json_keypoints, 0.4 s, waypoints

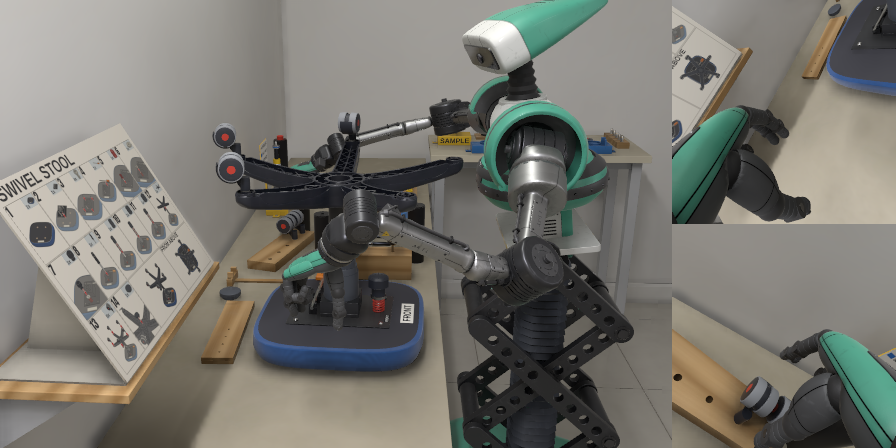R 634 -436 159, 20 -10 -98, 96 -17 21, 90, tips 15 -7 124, 23 96 127, 7 101 126, -10 40 66, -21 39 60. L 439 542 259, 1 0 -100, -82 57 0, 72, tips 15 -3 124, 24 -90 125, 7 -90 125, -10 -40 66, -21 -39 59. Base. Camera 295 1596 777, 10 -94 -32, -100 -10 -2
{"right": {"points": [610.3, -423.7, 275.7, 580.8, -426.5, 147.1, 686.7, -445.0, 170.2], "thumb": [14.7, -6.6, 124.5], "index": [23.2, 95.9, 127.2], "middle": [6.6, 100.6, 125.7], "ring": [-10.2, 40.2, 65.8], "little": [-21.2, 39.3, 59.7]}, "left": {"points": [438.1, 541.3, 379.5, 401.1, 568.0, 259.3, 477.0, 515.3, 259.7], "thumb": [15.4, -2.9, 124.4], "index": [24.1, -90.0, 124.9], "middle": [6.5, -90.5, 125.2], "ring": [-9.7, -40.1, 65.9], "little": [-21.0, -39.0, 59.2]}, "base": [0.0, 0.0, 0.000]}

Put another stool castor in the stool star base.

{"right": {"points": [628.9, -439.6, 244.4, 598.2, -441.1, 116.0, 701.8, -471.0, 139.0], "thumb": [14.9, -6.1, 124.5], "index": [23.5, 100.0, 125.9], "middle": [6.6, 100.8, 125.5], "ring": [-10.3, 40.2, 65.6], "little": [-20.8, 39.3, 59.8]}, "left": {"points": [438.1, 541.5, 379.3, 401.0, 568.1, 259.1, 476.8, 515.4, 259.5], "thumb": [15.5, -3.0, 124.4], "index": [24.2, -90.1, 124.8], "middle": [6.5, -90.5, 125.1], "ring": [-9.7, -40.1, 65.1], "little": [-21.7, -38.9, 59.2]}, "base": [0.0, -0.1, 0.000]}
